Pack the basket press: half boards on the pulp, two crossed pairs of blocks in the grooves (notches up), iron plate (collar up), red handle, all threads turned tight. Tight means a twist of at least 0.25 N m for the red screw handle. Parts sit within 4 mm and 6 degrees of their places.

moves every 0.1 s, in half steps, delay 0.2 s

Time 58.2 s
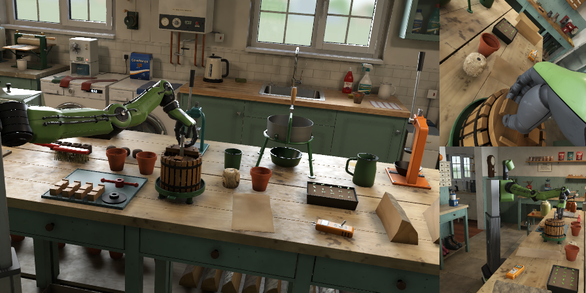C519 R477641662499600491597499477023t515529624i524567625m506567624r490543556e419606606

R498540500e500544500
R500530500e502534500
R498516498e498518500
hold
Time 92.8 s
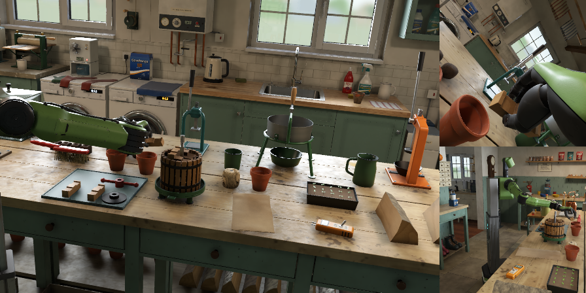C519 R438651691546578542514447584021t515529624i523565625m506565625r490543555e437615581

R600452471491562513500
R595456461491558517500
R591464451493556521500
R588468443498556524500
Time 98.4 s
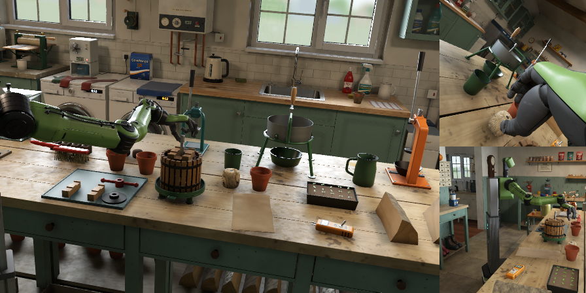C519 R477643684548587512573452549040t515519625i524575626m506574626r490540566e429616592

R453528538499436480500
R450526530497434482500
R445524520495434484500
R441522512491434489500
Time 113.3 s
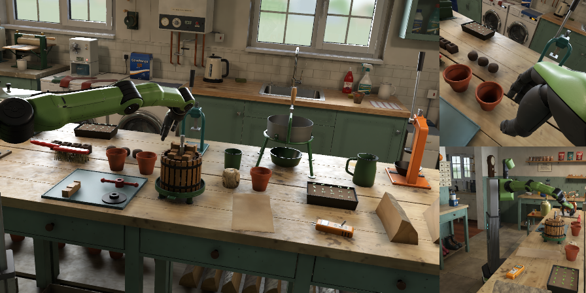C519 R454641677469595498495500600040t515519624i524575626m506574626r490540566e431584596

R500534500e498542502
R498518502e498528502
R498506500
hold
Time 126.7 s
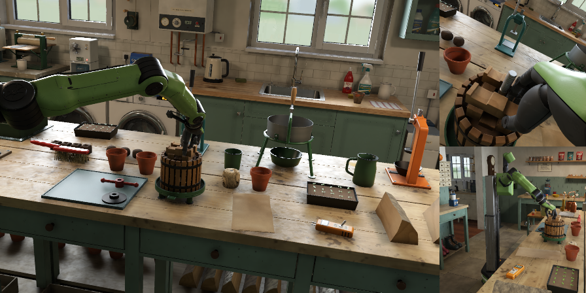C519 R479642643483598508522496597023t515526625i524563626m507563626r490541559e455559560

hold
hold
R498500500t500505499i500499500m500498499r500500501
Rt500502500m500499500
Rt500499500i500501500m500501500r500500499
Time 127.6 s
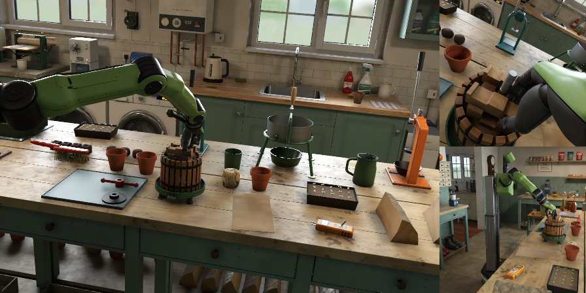C519 R480642643483598506522498598025t515524625i524565626m507564626r490541559e454559562

Rt500499499r500499505
Rm500504499r500499506
Rt500501500
R500496502i499500499
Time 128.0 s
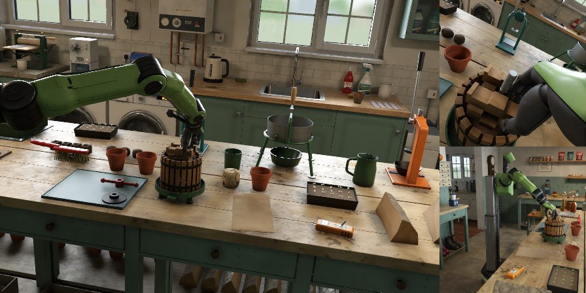C519 R480642643483598506522498597035t515521625i524571626m507570626r490540561e454559562

R500480502500496504500m499502500r500500501
R502460500503494508500
R511456491507494510500m500500501
R523468480513496507500m500499501
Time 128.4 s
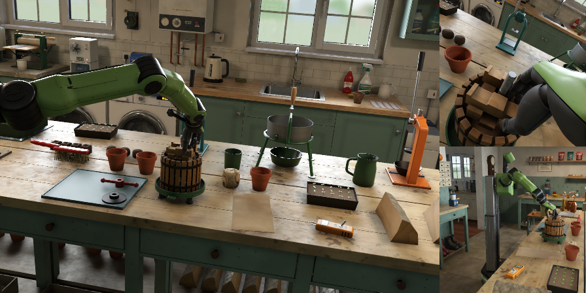C519 R480640643482598506521498598035t515522625i524571625m507572625r490540565e454559561

R536496473522502496500
R542520473527508488500t500496500i500504501m500503500
R531528482523510486500t500491500i500509501m500508500
R518522493515508489500t500492500i500508500
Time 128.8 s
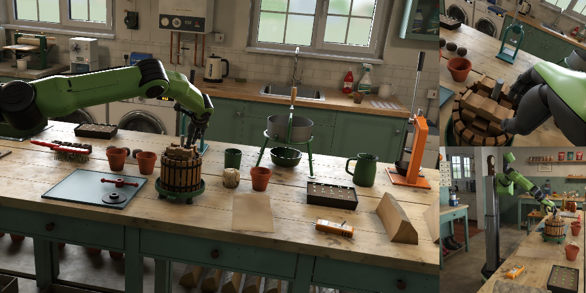C519 R484634641479597515519489598035t515522625i523572625m506572626r490540566e457560554

R506512502
R500504502
R498500502500500498500
hold
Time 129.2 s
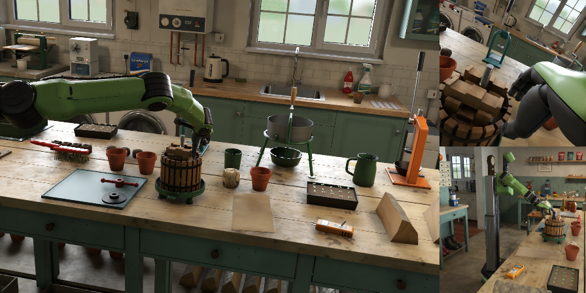C519 R489638639487595527523476594050t515514625i523580626m506579626r490540566e461566546

hold
hold
hold
R500494500
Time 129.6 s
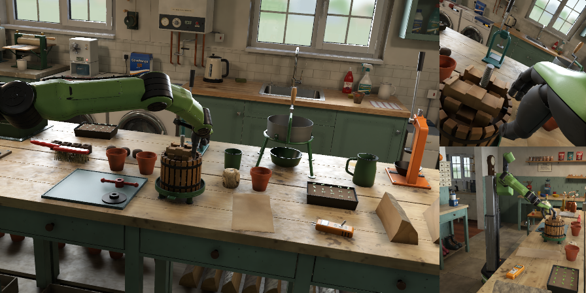C519 R489639639488595527523476594052t515514625i523580625m506580626r490540566e461566546

R500482500e500482500
R500464498e500468500
R498452498e500456500
R498444498e500450500
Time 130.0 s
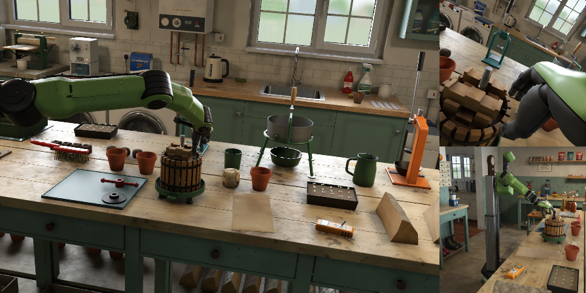C519 R489636639488595527523476594052t515514625i523580625m506580626r490540566e461565546

R498446498e500452500
R498454500e500454500
R498468498e500464500
hold
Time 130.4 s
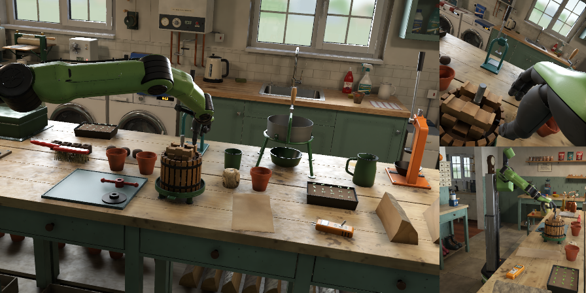C519 R489625639487595528522476594052t515514625i523580625m506580626r490540566e461555546

hold
hold
hold
hold
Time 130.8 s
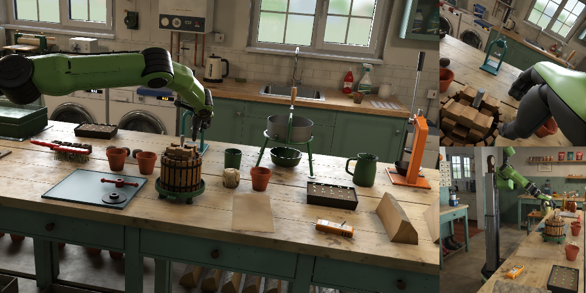C519 R489623639488595527523476594052t515514625i523580625m506580626r490540566e461550546

R496508504506506496500
R490518507511512491500
R484528507515518485500
R480530503517524481500
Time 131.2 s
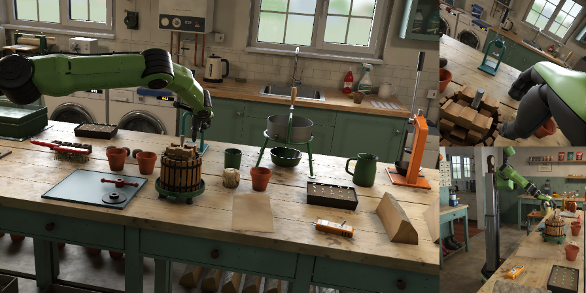C519 R489624640491595530525473593052t515514625i523580625m506580626r490540566e461551545

R474530498515528479500
R469524490513530481500
R463520483509532483500
R456518475505530486500
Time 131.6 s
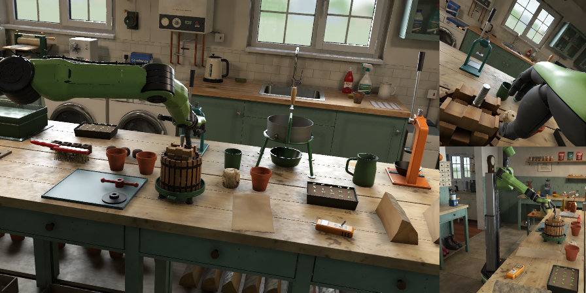C519 R485630640509591540536460584052t515514625i523580625m506580626r490540566e463559538

R442516468501528488500
R425518465499524492500
R409526466496516496500
R398538469490510503500
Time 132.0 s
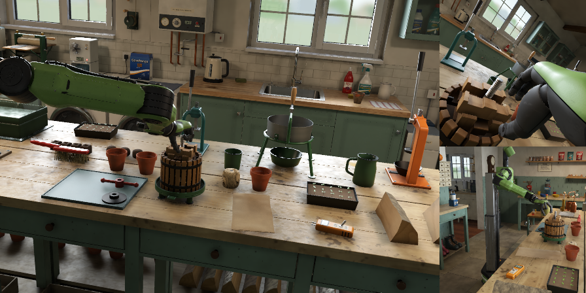C519 R475634635526588539548453574052t515513625i523580625m506580626r490540566e463571531

R396552475489504509500
R397562485487498515500
R397576491485496517500
R396586498481494519500
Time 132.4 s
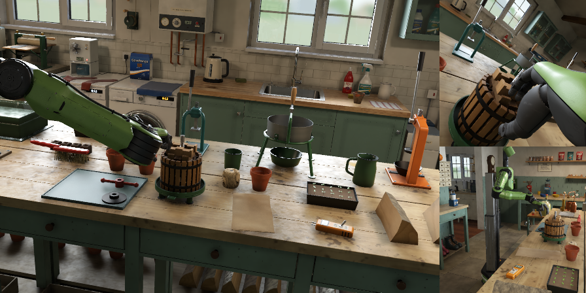C519 R457641629526591533554458573052t515513625i523580625m506580626r490540566e455598525

R396590502477494518500
R398590503475492518500
R404586503473490516500
R414578504473488514500
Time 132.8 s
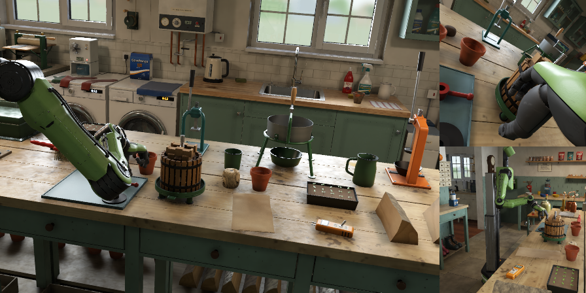C519 R433660628512597519555478580052t515513625i523580625m506580626r490540566e435625526

R432560503479490510500
R454540501484492507500
R476520500
hold
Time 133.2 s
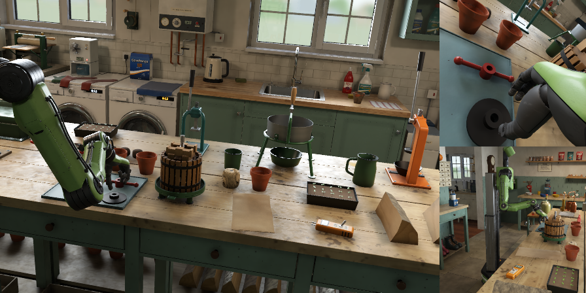C519 R416674628503600503550496586052t515513625i523580625m506580626r490540566e415637532

R498500498500500500500
R500500500
R500502500
R502514500500500500500
R502526500500500502500
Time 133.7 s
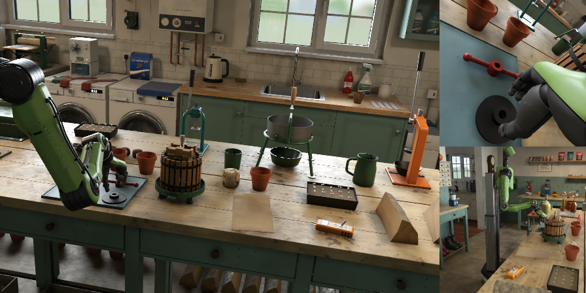C519 R414676627502600501549499587052t515513625i523580625m506580626r490540566e412639533

R502532500
R502530500500500502500
R500526500
R500520500
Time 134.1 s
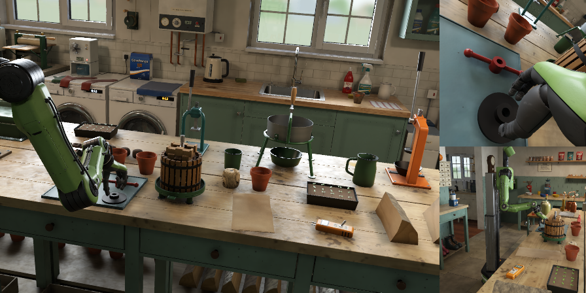C519 R415680628501600501549499587052t515513625i523580625m506580626r490540566e411639532

R500512500500498500500
hold
hold
hold
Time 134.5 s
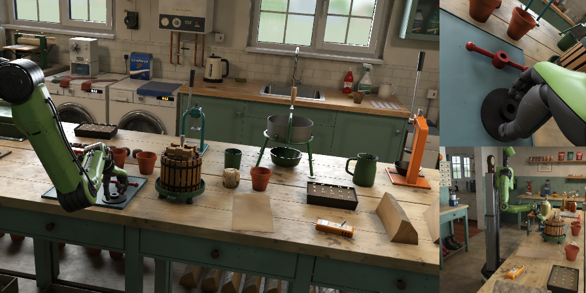C519 R415685628500600500549500587052t515513625i523580625m506580626r490540566e410639532

Rm500501499
hold
R500502500
hold
Rt500500499
R502502500
hold
Rt500508500i500492500m500492500
Rt500512500i500488500m500489500
Rt500511501i500488500m500489501
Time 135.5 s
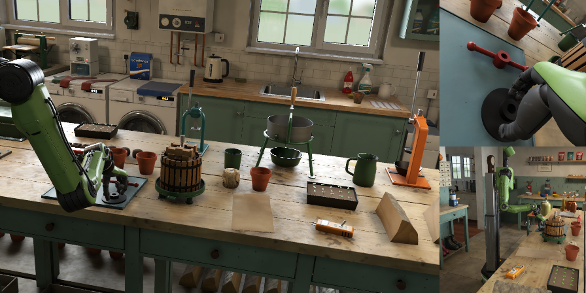C519 R415685628500600500548500588052t515513624i523580625m506581625r490540566e410639532

Rt500503501i501500500m500497501
Rt501513497i499494498m500495498r500500499
Rt503527491i498486496m500488495r500500497
Rt505539484i497478494m499480492
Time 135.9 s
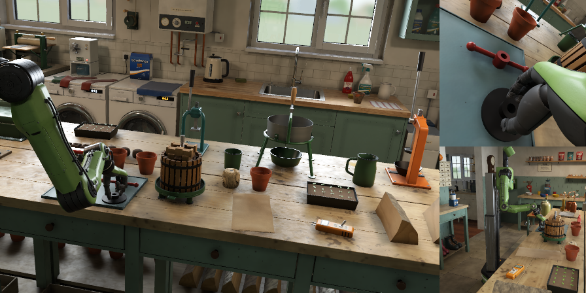C519 R415685627500600500548500588033t515523625i524571626m506570626r490540566e410639532

Rt504536485r500500497
Ri498479494r500500497
Rm500483493
R502492500t503532487i498482494m501485494r500500497
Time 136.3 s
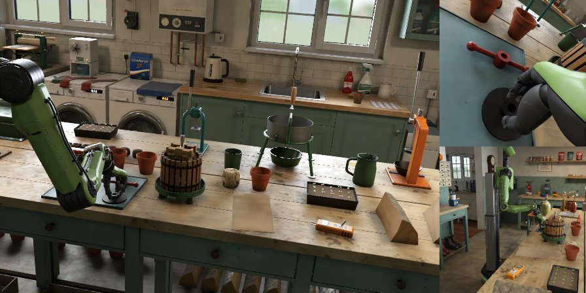C519 R415685628500600500548500588027t515527624i523569625m505568624r490540563e410639532

R502476500500502498500t503529489i497484495m501486495r500501497
R500458502t502524492i498487496m501488496
R498444502502502496500t502521493i498488497m500490496r500501498
R507428508500504494500t501518495i498490498m500491497r500501498
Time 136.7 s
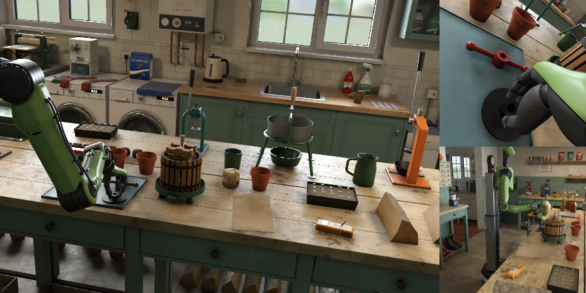C519 R415683627501600500549500587027t515526624i524568625m506568625r490540559e411639532

R526414522497510492500t501516496i498491498m500492497
R545402537497514490500t501515496r500501499
R559398546495520490500t501516495r500501499
R570394547495524490500t501519495i498490497
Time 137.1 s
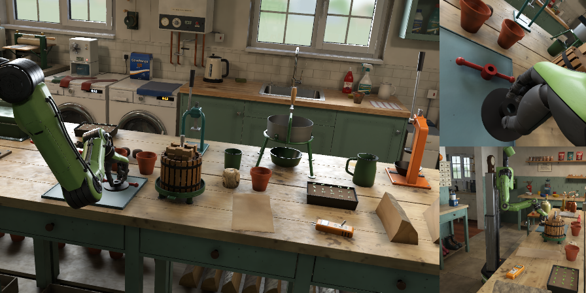C519 R417670629504600500552498585028t515525624i524568625m506568625r490542556e414637536

R574392547497526492500t502522493i498488496m500490496
R573396541498526494500t502525492i498487496m500489495
R569408533500524496500m500488495
R558426524500520498500t503527491i498486496
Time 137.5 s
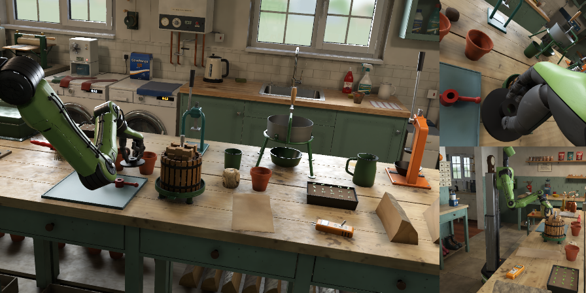C519 R431649639510599496565497576028t515525624i524568625m506568625r490543555e420629554

R543446515502516500500
R525468508502510500500
R510484501
hold
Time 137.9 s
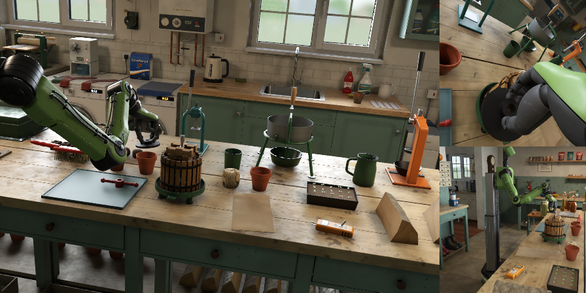C519 R443634645510599494576496565027t515526624i524568625m506568625r490543555e424620565

R500496498t502525491i498487496m499489496
hold
R508488501500504500500t502524492
R527472508500510502500t502523493
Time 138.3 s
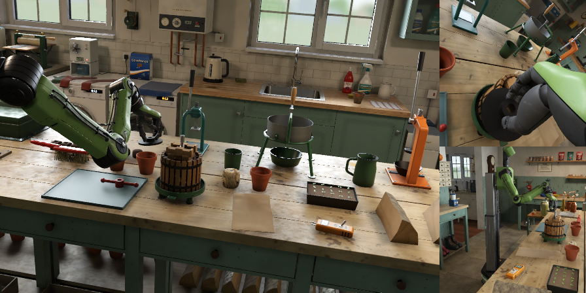C519 R445632645510599494577496564027t515526624i524568625m506568625r490543555e425619566

R551450514502520502500
R574434519504528504500
R592430519509536507500
R603438515509538509500
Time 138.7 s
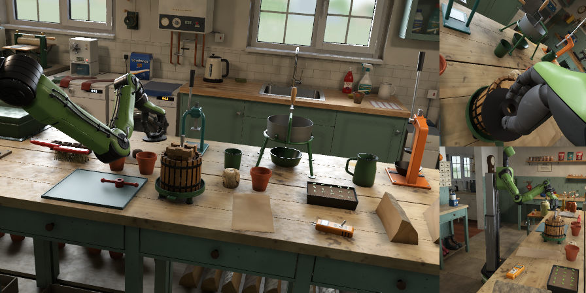C519 R450627647509599494581496558027t515526624i524568625m506568625r490543555e427615570

R593464507509534507500t502523493i498488497m500490497
R570498503508526505500
R540522499506516502500
R516530499
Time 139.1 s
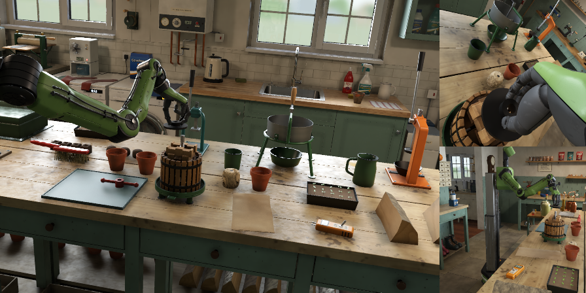C519 R470616651501600498593500536027t515526624i524568625m505568625r490543555e432601578

R500522498t502520494i498488497
R496510498500500500500m500490496
Rt502519494i498489497
Rm501491497
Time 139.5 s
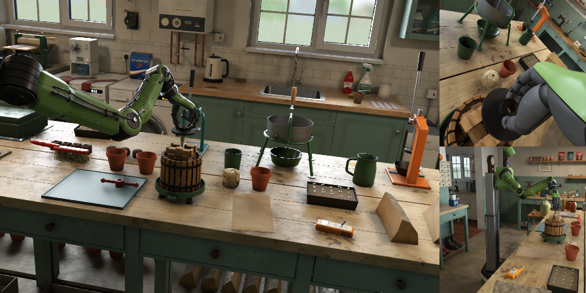C519 R475621651500600500596500529027t515526624i524568625m506568625r490543555e433601577

hold
Rt502521494i498488497
Rm500490496
hold
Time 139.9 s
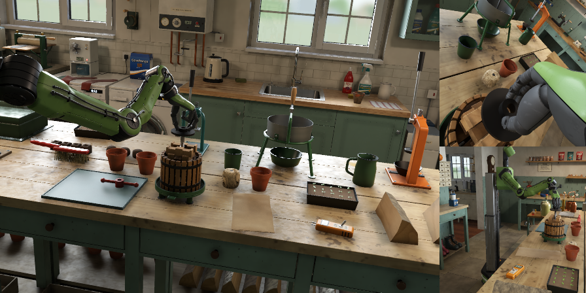C519 R475622651500600500596500529028t515526624i524568625m506568625r490543555e433601577

R496494498
hold
R498496498
hold
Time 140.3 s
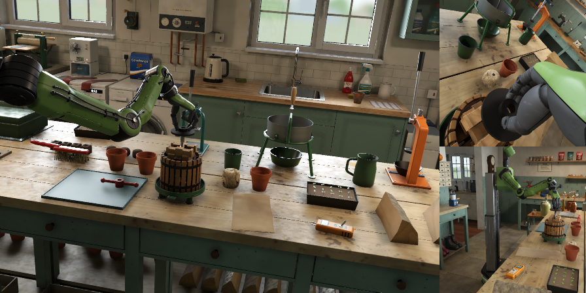C519 R475622651500600500596500529028t515525624i524568625m507568625r490543555e433601577

hold
R500506498e500508500
R498522498e500524500
R498538498e500538500
R498546498e500544500
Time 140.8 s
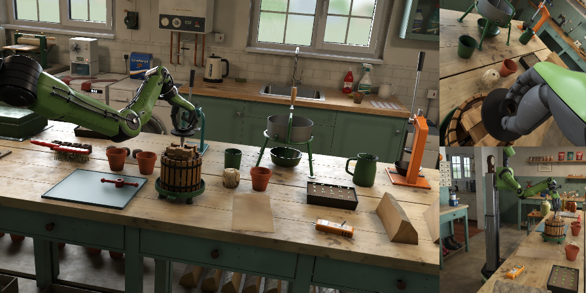C519 R475623651500600500596500529028t515525624i524568625m507568625r490543555e432601577

R500546498e500544500
R498536498e500540502
R498518498e502528504
hold
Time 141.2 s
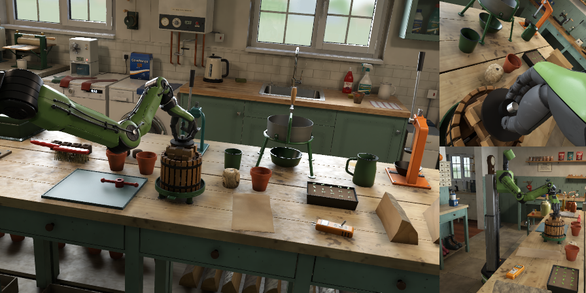C519 R475633651500600500596500529028t515525624i524568625m507568625r490543555e432610577

hold
hold
hold
hold
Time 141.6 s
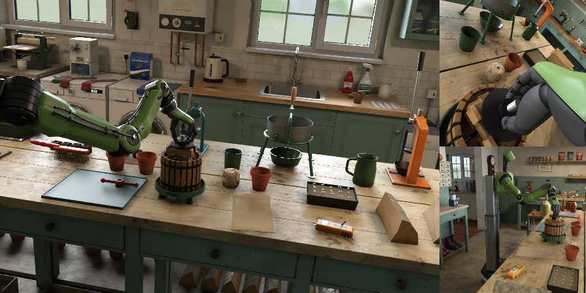C519 R475635651500600500596500529028t515525624i524568625m507568625r490543555e433614577

R498500500t501511498i499494499m500495499
Rt500499500i500499500m500499500
R500500498t500499500i500502500m500502500
Rt500498500i500503500m500503500
Rt500497500i500504500m500504500
Rt500493500i500508500m500507500r500499503
Ri499506500r500499505
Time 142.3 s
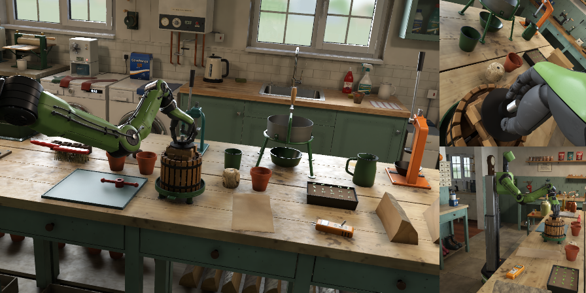C519 R475635651500600500596500529033t515523624i525571626m507571625r490543555e433614577

Rr500499506
Rr500499506
Rr500499505
Rr500499504
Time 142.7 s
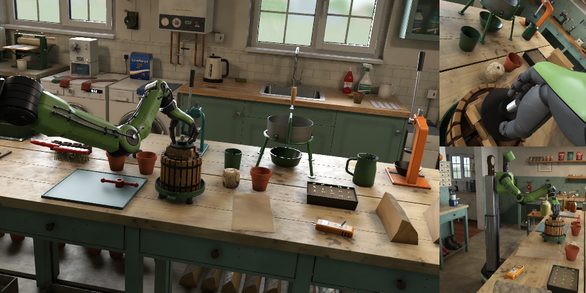C519 R475635651500600500596500529046t515516624i524577626m507577625r490541561e433614577

hold
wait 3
R500500502
hold
hold
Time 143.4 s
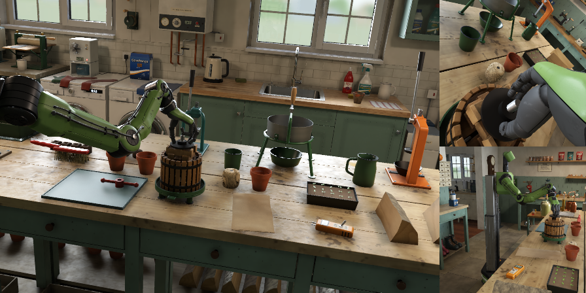C519 R475635651500600500596500529046t515516624i524577626m507577625r490540566e433614577

hold
R500496500
R500482500e500482500
R500464498e500464500
R498452498e500454500
R498454498e500456500
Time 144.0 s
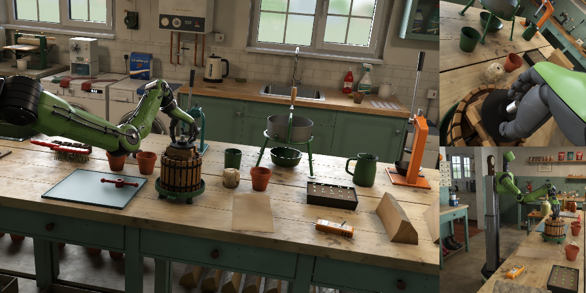C519 R475634651500600500596500529046t515516624i524577626m507577625r490540566e433613577

R498462500e500458500
R500476502e500472500
hold
hold
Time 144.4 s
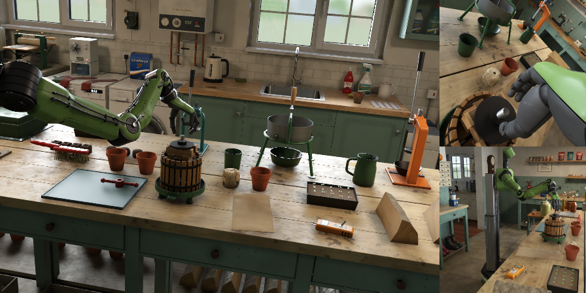C519 R475624651500600500596500529046t515516624i524577626m507577625r490540566e433604577

hold
hold
hold
R483498511502488496500
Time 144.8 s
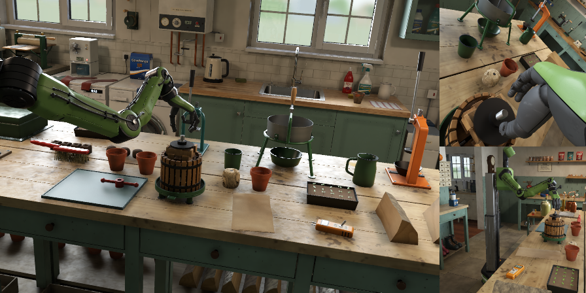C519 R475623651500600500596500529046t515516624i524577626m507577625r490540566e432602577

R464502527502476494500
R436514537501464492500
R417528540499458492500
R402550533498458494500
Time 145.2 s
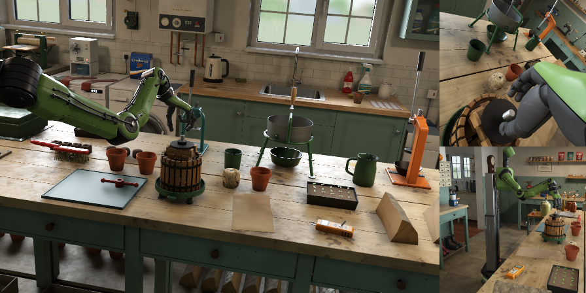C519 R470623655503600501592497539046t515516624i524577626m507577625r490540566e431604577

R399568523494462498500t500498500i500502500m500502500
R403584513492466501500
R406592505492468503500
R410596501494470504500
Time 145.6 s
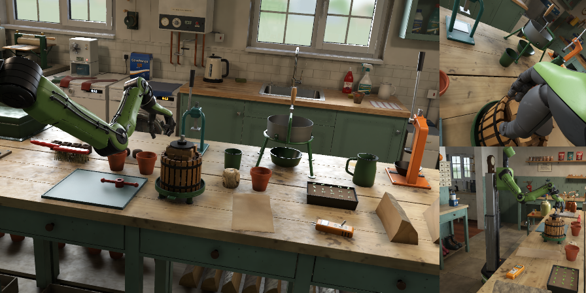C519 R451635660506600499576496564048t515515624i524578626m507578625r490540566e423613576

R412598496496472504500
R411600492498470504500
R411600490500470504500
R419590490502474504500
